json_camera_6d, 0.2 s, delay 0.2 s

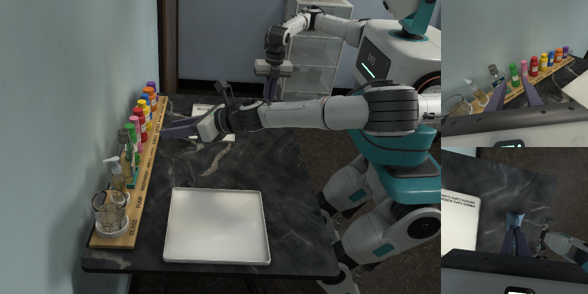R 177 -163 1403, -7 82 56, 99 2 10, 7. L -134 -47 998, -82 9 57, 46 -48 75, 44. Base. Camera 710, 7 -82 -56
{"right": {"position": [0.177, -0.163, 1.403], "rotation": [-0.075, -0.567, 0.820, 0.994, 0.019, 0.104], "gripper": 0.007}, "left": {"position": [-0.134, -0.047, 0.998], "rotation": [-0.340, -0.875, -0.346, 0.462, -0.475, 0.749], "gripper": 0.044}, "base": [0.000, 0.000, 0.000]}

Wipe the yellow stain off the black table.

{"right": {"position": [0.174, -0.133, 1.423], "rotation": [-0.075, -0.567, 0.820, 0.994, 0.018, 0.104], "gripper": 0.005}, "left": {"position": [-0.134, -0.047, 0.998], "rotation": [-0.340, -0.875, -0.345, 0.462, -0.475, 0.749], "gripper": 0.044}, "base": [0.000, 0.000, 0.000]}
